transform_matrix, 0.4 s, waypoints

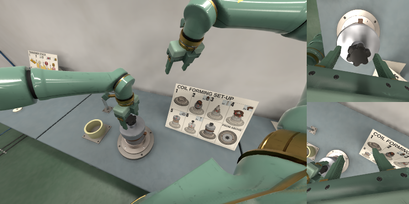R 439 -304 416, 41 -7 -91, -11 -99 3, 70. L 420 -67 220, -1 0 -100, 62 -78 0, 80. Base. Camera 111 -36 618, 65 -31 -69, -44 -90 0
right matrix: 0.906 -0.112 0.409 0.439 -0.091 -0.993 -0.072 -0.304 0.414 0.028 -0.910 0.416; gripper: 0.070
left matrix: 0.782 0.623 -0.005 0.420 0.623 -0.782 0.000 -0.067 -0.004 -0.003 -1.000 0.220; gripper: 0.080
base: 0.000 0.000 0.000

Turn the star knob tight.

right matrix: 0.905 -0.112 0.409 0.439 -0.091 -0.993 -0.072 -0.303 0.415 0.028 -0.910 0.416
left matrix: 0.783 0.621 -0.005 0.420 0.621 -0.783 0.000 -0.068 -0.004 -0.003 -1.000 0.278
